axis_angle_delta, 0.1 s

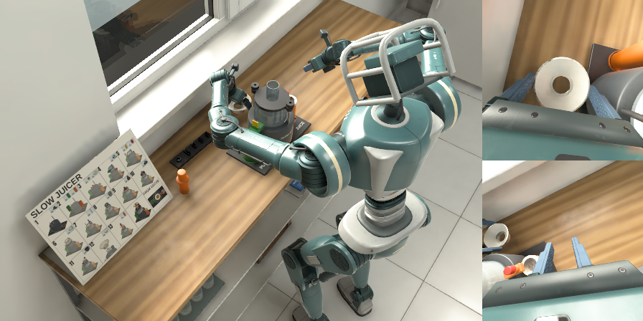R 542 -166 994, 64 5 -77, 9 -100 1, 36. L 632 103 880, 17 -44 -88, -94 -35 -1, 103. Base. Camera -565 865 2271, 53 -34 -78, -55 -84 0

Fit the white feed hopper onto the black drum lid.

right position: 0.0 0.0 0.0
left position: 0.0 0.0 5.0; rotation: -0.33 0.81 -0.48 0.2; gripper: 9.9
